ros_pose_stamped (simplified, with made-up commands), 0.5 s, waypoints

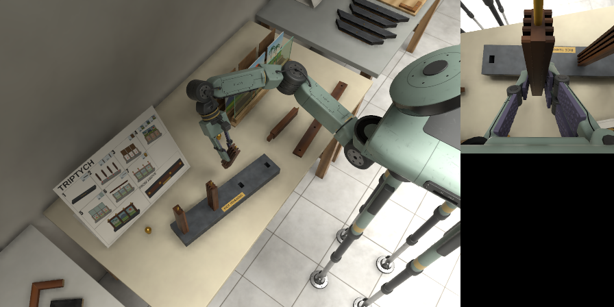R 603 295 173, -53 13 -84, 22 98 1, 22. Base. Camera 157 883 1360, 31 -42 -85, -81 -59 0
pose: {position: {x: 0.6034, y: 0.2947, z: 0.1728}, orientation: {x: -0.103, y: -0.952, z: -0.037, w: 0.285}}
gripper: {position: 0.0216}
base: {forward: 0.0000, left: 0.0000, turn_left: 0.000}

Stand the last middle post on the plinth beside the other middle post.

pose: {position: {x: 0.5499, y: 0.3045, z: 0.1697}, orientation: {x: -0.102, y: -0.903, z: -0.047, w: 0.414}}
gripper: {position: 0.0106}
base: {forward: -0.0001, left: 0.0002, turn_left: 0.000}
